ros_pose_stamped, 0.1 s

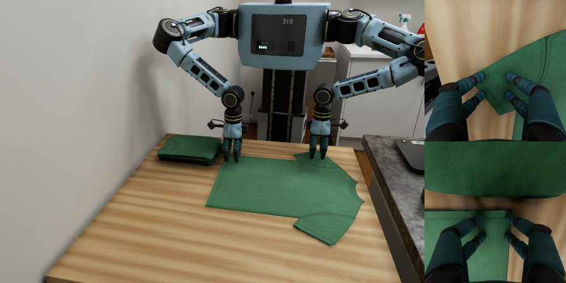R 345 -86 866, 0 0 -100, -99 -17 0, 32, tips 19 -24 131, 19 24 131, -19 24 131, -19 -24 131. L 215 196 868, 0 0 -100, 98 18 0, 32, tips 19 24 131, 19 -24 131, -19 -24 131, -19 24 131. Base. Camera 1353 268 1425, -83 -36 -43, -39 92 -2
right_pose: {position: {x: 0.3447, y: -0.0861, z: 0.8665}, orientation: {x: 0.766, y: -0.643, z: -0.001, w: 0.000}}
right_gripper: {position: 0.0318}
right_thumb: {thumb_x: 0.0186, thumb_y: -0.0242, thumb_z: 0.1310}
right_index: {index_x: 0.0186, index_y: 0.0239, index_z: 0.1311}
right_middle: {middle_x: -0.0186, middle_y: 0.0239, middle_z: 0.1311}
right_ring: {ring_x: -0.0186, ring_y: -0.0238, ring_z: 0.1310}
left_pose: {position: {x: 0.2150, y: 0.1962, z: 0.8683}, orientation: {x: -0.641, y: -0.767, z: -0.001, w: 0.001}}
left_gripper: {position: 0.0317}
left_thumb: {thumb_x: 0.0186, thumb_y: 0.0239, thumb_z: 0.1314}
left_index: {index_x: 0.0186, index_y: -0.0240, index_z: 0.1310}
left_middle: {middle_x: -0.0186, middle_y: -0.0240, middle_z: 0.1310}
left_ring: {ring_x: -0.0186, ring_y: 0.0245, ring_z: 0.1310}
base: {forward: 0.0000, left: 0.0000, turn_left: 0.000}

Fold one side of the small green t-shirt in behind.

right_pose: {position: {x: 0.3448, y: -0.0867, z: 0.8639}, orientation: {x: 0.765, y: -0.644, z: -0.001, w: 0.000}}
right_gripper: {position: 0.0320}
right_thumb: {thumb_x: 0.0186, thumb_y: -0.0244, thumb_z: 0.1311}
right_index: {index_x: 0.0186, index_y: 0.0236, index_z: 0.1314}
right_middle: {middle_x: -0.0186, middle_y: 0.0236, middle_z: 0.1314}
right_ring: {ring_x: -0.0186, ring_y: -0.0236, ring_z: 0.1314}
left_pose: {position: {x: 0.2151, y: 0.1955, z: 0.8649}, orientation: {x: -0.641, y: -0.767, z: -0.001, w: 0.001}}
left_gripper: {position: 0.0315}
left_thumb: {thumb_x: 0.0186, thumb_y: 0.0237, thumb_z: 0.1310}
left_index: {index_x: 0.0186, index_y: -0.0244, index_z: 0.1306}
left_middle: {middle_x: -0.0186, middle_y: -0.0244, middle_z: 0.1306}
left_ring: {ring_x: -0.0186, ring_y: 0.0249, ring_z: 0.1315}
base: {forward: 0.0001, left: 0.0001, turn_left: 0.000}
